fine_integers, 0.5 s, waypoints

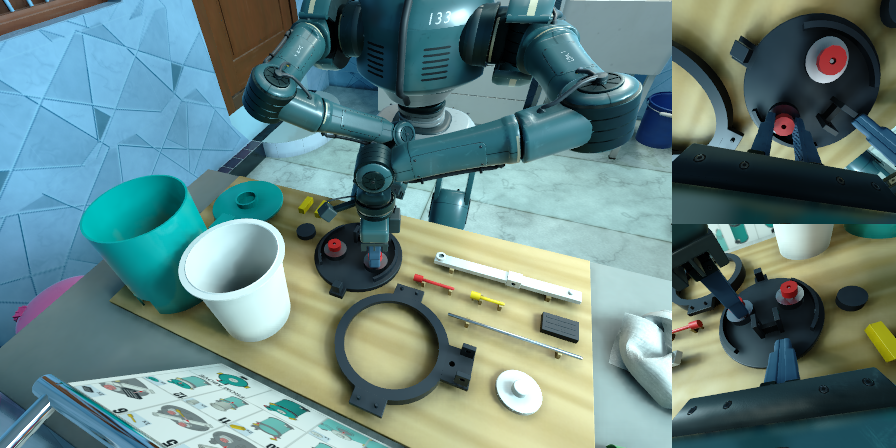R 353 -7 35, 79 -8 -61, -10 -100 0, 0. L 449 49 49, 1 -1 -100, -94 -34 0, 25. Base. Camera 874 213 583, -62 -36 -70, -42 90 -9
35318,-717,3516,27764,-1392,13718,0,44854,4900,4850,25664,-18057,147,2518,0,0,0

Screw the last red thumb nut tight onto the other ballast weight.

35315,-809,3025,27834,-1358,13496,39,44996,4984,4739,11416,-29428,80,45,-11,10,1
